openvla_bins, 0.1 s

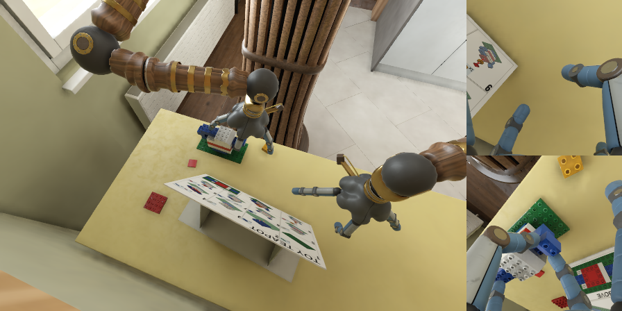R 28 -60 802, -15 40 91, -35 84 -42, 24, tips 0 -21 177, 115 0 177, -1 23 178, -116 0 177. L 325 162 664, 0 45 89, 36 -83 42, 75, tips 0 47 179, 145 0 159, 0 -48 178, -146 0 158. Base. Camera 1493, 0 -46 -89

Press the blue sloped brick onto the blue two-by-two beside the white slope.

128 128 128 128 128 128 12 128 128 128 128 128 128 128 128 128 128 128 128 128 128 128 128 128 128 99 128 128 128 128 128 128 128 128 128 128 128 128 128 128 128
